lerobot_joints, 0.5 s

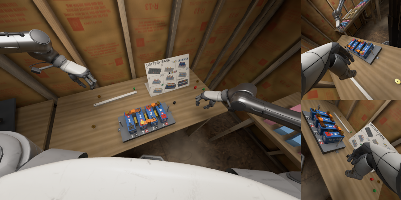R joints 24 77 -46 126 70 -41 -5, 506 -300 194, 1 0 -100, 55 83 1, 29, tips 15 28 134, 26 73 135, 7 73 135, -11 44 71. L joints 79 97 -89 113 137 -57 -75, 485 400 333, 0 -1 -100, -3 100 -1, 28, tips 15 -29 134, 26 -73 136, 7 -72 135, -11 -43 71. Torso joints 923. Base. Head 5 55. Camera 126 7 761, 57 5 -82, 9 -100 0
{"right_j1.pos": 23.9, "right_j2.pos": 76.8, "right_j3.pos": -46.3, "right_j4.pos": 126.3, "right_j5.pos": 70.0, "right_j6.pos": -41.1, "right_j7.pos": -5.0, "right_grip.pos": 28, "right_thumb_x.pos": 14.9, "right_thumb_y.pos": 28.3, "right_thumb_z.pos": 134.4, "right_index_x.pos": 25.7, "right_index_y.pos": 73.1, "right_index_z.pos": 135.2, "right_middle_x.pos": 6.6, "right_middle_y.pos": 73.0, "right_middle_z.pos": 135.2, "right_ring_x.pos": -10.9, "right_ring_y.pos": 43.6, "right_ring_z.pos": 71.2, "left_j1.pos": 79.4, "left_j2.pos": 96.7, "left_j3.pos": -89.4, "left_j4.pos": 113.0, "left_j5.pos": 137.2, "left_j6.pos": -57.0, "left_j7.pos": -74.8, "left_grip.pos": 27, "left_thumb_x.pos": 15.0, "left_thumb_y.pos": -28.8, "left_thumb_z.pos": 134.0, "left_index_x.pos": 26.0, "left_index_y.pos": -73.1, "left_index_z.pos": 135.5, "left_middle_x.pos": 6.9, "left_middle_y.pos": -72.4, "left_middle_z.pos": 135.0, "left_ring_x.pos": -10.8, "left_ring_y.pos": -43.4, "left_ring_z.pos": 71.0, "t1.pos": 923.2, "forward.pos": 0.0, "left.pos": 0.0, "turn_left.pos": 0.0, "pan.pos": 5.3, "tilt.pos": 55.1}

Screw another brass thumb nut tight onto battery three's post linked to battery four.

{"right_j1.pos": 23.9, "right_j2.pos": 76.7, "right_j3.pos": -46.3, "right_j4.pos": 126.2, "right_j5.pos": 69.9, "right_j6.pos": -41.1, "right_j7.pos": -5.1, "right_grip.pos": 27, "right_thumb_x.pos": 15.1, "right_thumb_y.pos": 28.3, "right_thumb_z.pos": 134.4, "right_index_x.pos": 26.0, "right_index_y.pos": 73.4, "right_index_z.pos": 135.7, "right_middle_x.pos": 6.4, "right_middle_y.pos": 73.6, "right_middle_z.pos": 135.2, "right_ring_x.pos": -11.0, "right_ring_y.pos": 43.6, "right_ring_z.pos": 70.4, "left_j1.pos": 72.6, "left_j2.pos": 93.7, "left_j3.pos": -84.1, "left_j4.pos": 109.0, "left_j5.pos": 128.9, "left_j6.pos": -52.3, "left_j7.pos": -63.1, "left_grip.pos": 27, "left_thumb_x.pos": 14.9, "left_thumb_y.pos": -29.0, "left_thumb_z.pos": 134.0, "left_index_x.pos": 26.0, "left_index_y.pos": -73.0, "left_index_z.pos": 135.5, "left_middle_x.pos": 7.2, "left_middle_y.pos": -73.0, "left_middle_z.pos": 135.2, "left_ring_x.pos": -10.8, "left_ring_y.pos": -43.6, "left_ring_z.pos": 70.7, "t1.pos": 923.5, "forward.pos": 0.0, "left.pos": 0.0, "turn_left.pos": 0.0, "pan.pos": 5.4, "tilt.pos": 55.1}
